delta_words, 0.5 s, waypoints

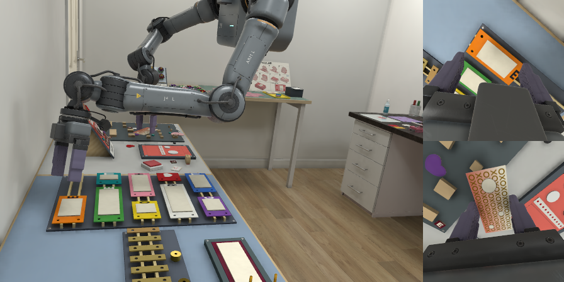R -232 394 1480, 0 100 0, 93 0 -37, 51. L -314 349 830, -5 95 -32, -65 21 73, 94. Base. Camera 1276, 3 27 96, 100 -10 0

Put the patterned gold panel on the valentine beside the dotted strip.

R right 43 down 12 near 106 ccw 33 close 6 L right 0 B500500500
